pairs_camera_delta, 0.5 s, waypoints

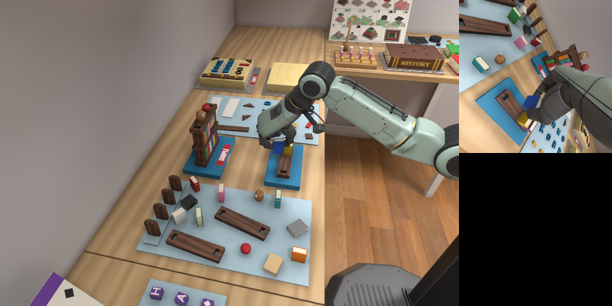R 150 -28 900, 28 46 84, -96 15 24, 16, tips 19 33 149, 20 82 150, 8 54 76, -14 51 67. Camera 690, -3 -75 -66

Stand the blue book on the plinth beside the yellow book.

position x=+31 y=+9 z=+34 rotation rx=+0.7 ry=+10.8 rz=+8.9 grip=-16 thumb thumb_x=+1 thumb_y=+13 thumb_z=-3 index index_x=+2 index_y=-14 index_z=-3 middle middle_x=+0 middle_y=+0 middle_z=+0 ring ring_x=+0 ring_y=-1 ring_z=+0
